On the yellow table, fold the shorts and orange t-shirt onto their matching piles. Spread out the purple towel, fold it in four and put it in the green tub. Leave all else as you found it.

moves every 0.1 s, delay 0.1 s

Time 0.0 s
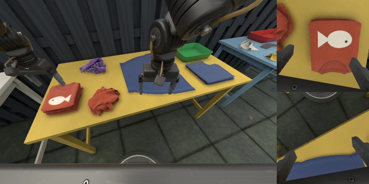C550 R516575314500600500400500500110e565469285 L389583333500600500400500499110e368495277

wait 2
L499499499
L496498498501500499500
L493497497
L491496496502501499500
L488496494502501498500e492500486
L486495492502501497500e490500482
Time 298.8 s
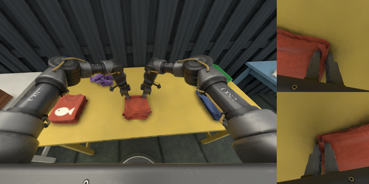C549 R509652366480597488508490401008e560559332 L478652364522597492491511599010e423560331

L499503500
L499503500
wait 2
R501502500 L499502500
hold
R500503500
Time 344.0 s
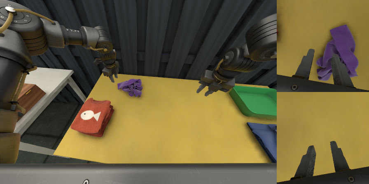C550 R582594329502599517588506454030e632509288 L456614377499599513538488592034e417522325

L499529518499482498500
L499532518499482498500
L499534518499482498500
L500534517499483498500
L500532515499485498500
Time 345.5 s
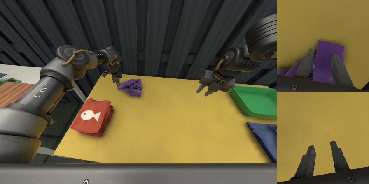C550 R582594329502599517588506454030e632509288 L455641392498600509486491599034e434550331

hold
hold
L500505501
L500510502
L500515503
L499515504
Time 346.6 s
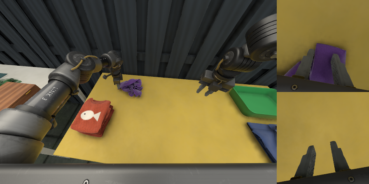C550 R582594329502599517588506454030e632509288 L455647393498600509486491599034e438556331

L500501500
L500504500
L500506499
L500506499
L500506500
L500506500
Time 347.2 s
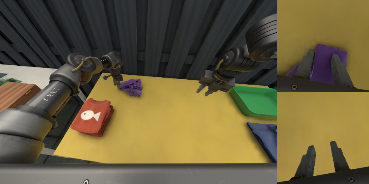C550 R582594329502599517588506454030e632509288 L455649393498600509486491599034e438557331

L500506500
L500506500
L500506500
L500506500
L500506500
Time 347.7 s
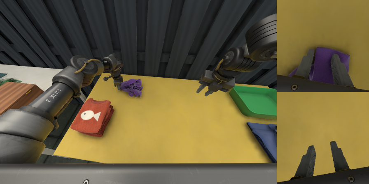C550 R582594329502599517588506454030e632509288 L455652393498600509486491599034e439560331

L500507500
L500506499
L500499499
hold
L499500500
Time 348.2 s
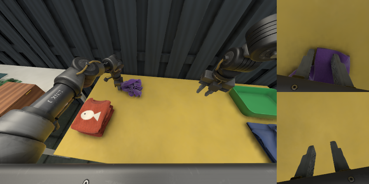C549 R582594329502598517588506454030e632510289 L455653393498600509486490599034e440561331

hold
hold
hold
hold
hold
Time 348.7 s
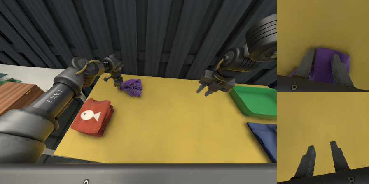C550 R582594329502599517588506454030e632509288 L455653393498600509486491599034e440561331

L500501499
hold
L500502500
hold
hold
hold
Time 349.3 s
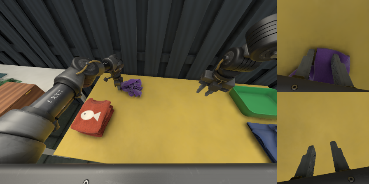C550 R582594329502599517588506454030e632509288 L455653393498600509486491599034e440561331

hold
L499502500500500500490
L499502500500500500490
L499502499499500500490
L500502499499500500490
L500502499499500500490
L500502499500500500491
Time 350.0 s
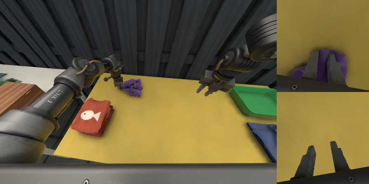C550 R582594329502599517588506454030e632509288 L455653393498600509486491599015e440561331

L500502499500500500492
L500502499499500500494
L500503498499500500495
L500503498
hold
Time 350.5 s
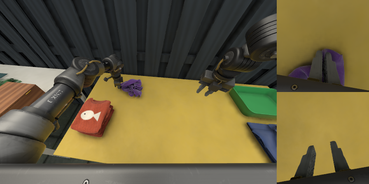C550 R582594329502599517588506454030e632509288 L455653393498600509486490599005e440561331

L500502499
hold
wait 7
R499500501500501501510 L500499498
R499501501500502502500 L500494498499501499500
R499502502500502503500 L501487498
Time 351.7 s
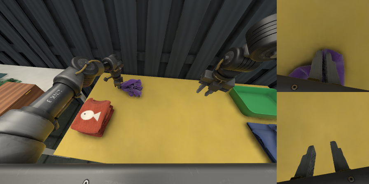C550 R582594329502599517588507453034e632510288 L455653393498600509486491599005e440561331

R498502502500503504500 L502480499500501498500
R497502502500504506500 L503474498
R497503502500505507500 L503471497501501498500
R497504503500506508500 L504468496501501498500
R496504504500507509500 L504465496501501498500
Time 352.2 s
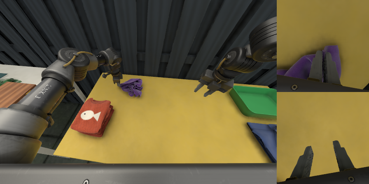C550 R581595330494598517584514448040e635513287 L456642392501600510487490599005e434552331

R495504505499508510500 L506463495500501497500
R495504505499508510500 L507462494501501497500
R496504505498508510500 L507462493501501497500
R496503505498508511500 L509462493501502497500
R495503506498508511500 L510462492501502497500e491472495
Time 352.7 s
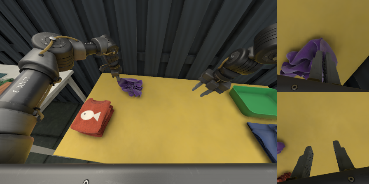C550 R579597333480597517573526437040e639519284 L459624389506599512488489599005e425540330

R496504506497509511500 L511461491502502498500
R496504506496509511500 L511462490502502498500
R495504506496508512500 L512462490503502497500
R495503507496508512500 L513463489503502497500
R495503506495508512500 L513463489503502497500
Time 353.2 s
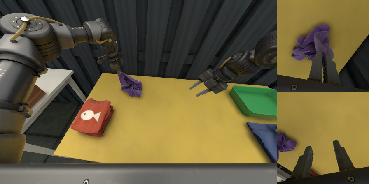C550 R577599336464592515557534425040e643526281 L465605385510598516491485598005e420527327

R495503507494509512500 L514463488502502498500
R495504506494508512500 L514464488502503498500
R495504507494508512500 L514464488503503497500
R494504507493508512500 L513466488503502497500
R493504507492508512500 L513465488503502497500e499475489
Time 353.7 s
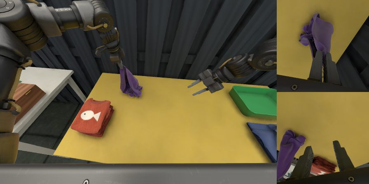C550 R574601339448585512539536415040e646532280 L472587379515597520494481598005e417517323

R492505506492508512500 L514466488502502498500e503470486
R493505506492507512500 L514467487502503498500e503472486
R493505506492507512500e499508503 L515467487502503498500
R492505507492507512500 L514468486502503498500
R491505508491507511500 L513468487502502498500
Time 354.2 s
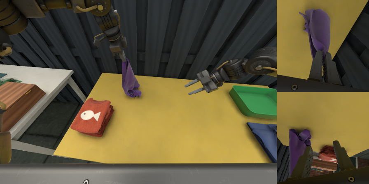C550 R570603343433574508521529406040e646537281 L479571373520595523497477597005e417504318

R490506507490507512500 L513469486503502498500
R490506507490507512500 L515469486503503498500
R491506506491506512500 L515471486502503498500
R491506507491505511500 L514472486502503498500
R491506507491505511500 L513474487502502498500e503482487
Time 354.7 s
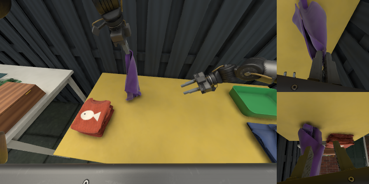C550 R566606346421561505506516401040e646543283 L486556366524594526501473596005e419496313

R491506506491505510500 L511477488502502498490e504479484
R492504504492504508500 L510480489502502499500
R494503503494503507500 L509483490501502499500
R495503503496502505500 L507487493501501499500
R496503503497502504500 L504491496501501499500
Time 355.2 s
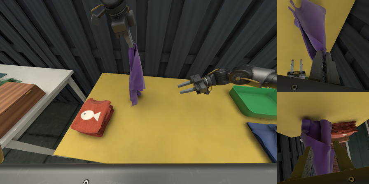C550 R562608349413549503498502400040e644549286 L491546361526592528503470595004e421489307

R497501502498501502500
L500498499
hold
hold
hold
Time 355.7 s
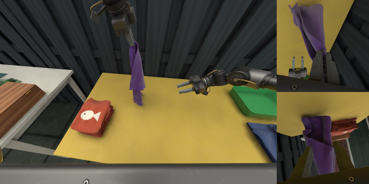C550 R561609349412547503497500400040e644551287 L492544360527592528503470595004e421488306

L500500500
hold
hold
hold
hold
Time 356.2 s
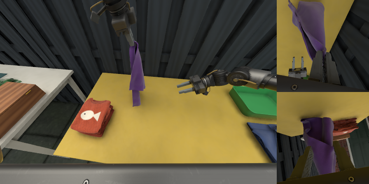C550 R561609349412547503497500400040e644551287 L492544360527592528503470595004e421488306

hold
hold
hold
hold
hold
